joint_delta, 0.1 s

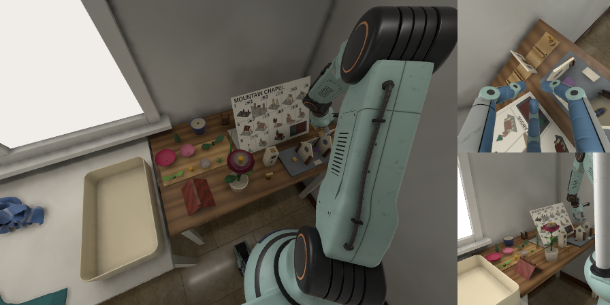R joints 31 35 105 -63 29 -80, 412 -399 159, 2 -58 -82, -26 79 -56, 30, tips 0 -23 147, 19 11 147, -20 12 146. Torso joints 286. Base. Camera 38 189 763, 52 -17 -84, -31 -95 0

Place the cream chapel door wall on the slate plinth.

R541524433606495495501t500500500i500500500m500500500 B500500500
